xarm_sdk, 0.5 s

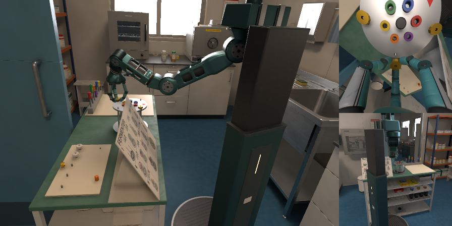R 419 460 216, -1 0 -100, -100 -6 1, 21, tips 0 -18 152, 17 10 152, -16 9 152. Base. Camera -667 688 655, 81 -41 -43, -43 -90 5
arm.set_servo_cartesian([419.4, 459.9, 215.9, 179.5, -0.1, -86.4])
arm.set_gripper_position(118)
arm.move_thumb(0.0, -17.8, 151.9)
arm.move_index(16.6, 9.6, 151.7)
arm.move_middle(-16.2, 9.4, 152.2)
base.move(0.0, 0.0, 0.0)

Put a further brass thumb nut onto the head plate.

arm.set_servo_cartesian([420.5, 458.1, 205.6, 180.2, 0.0, -86.8])
arm.set_gripper_position(32)
arm.move_thumb(-1.0, -8.7, 147.9)
arm.move_index(4.5, 6.5, 146.1)
arm.move_middle(-2.3, -0.6, 144.3)
